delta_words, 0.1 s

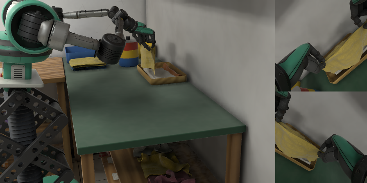R 47 358 1770, 23 97 9, 92 -25 29, 0, tips 16 43 122, 16 58 123, 7 45 63, -10 43 56, -22 42 51. L 16 358 1958, 26 96 1, -97 26 0, 1, tips 15 -33 123, 20 -47 124, 4 -51 124, -13 -47 122, -28 -49 109. Base. Camera 533, -1 31 95, 100 4 0

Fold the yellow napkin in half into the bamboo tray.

R left 9 down 4 near 4 ccw 1t500502499i500498499m500500500r500500500l500500500 L left 10 down 3 near 3 tipaway 0 close 1t501492498i499505498m500500500r500500500l500500500 B500500500
